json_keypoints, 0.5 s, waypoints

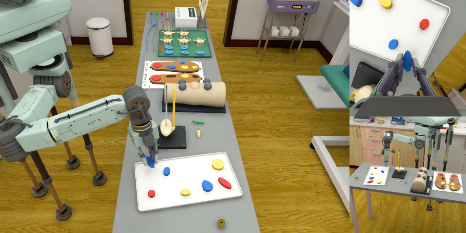R 711 -11 66, 14 0 -99, -42 -90 -6, 21. Base. Camera 1092 -448 798, -40 62 -68, 83 56 3
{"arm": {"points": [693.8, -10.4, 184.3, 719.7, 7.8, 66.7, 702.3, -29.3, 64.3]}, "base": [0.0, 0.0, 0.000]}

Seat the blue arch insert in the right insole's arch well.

{"arm": {"points": [542.7, 69.0, 284.2, 611.5, 101.3, 189.7, 607.3, 67.0, 181.6]}, "base": [0.0, -0.1, 0.000]}
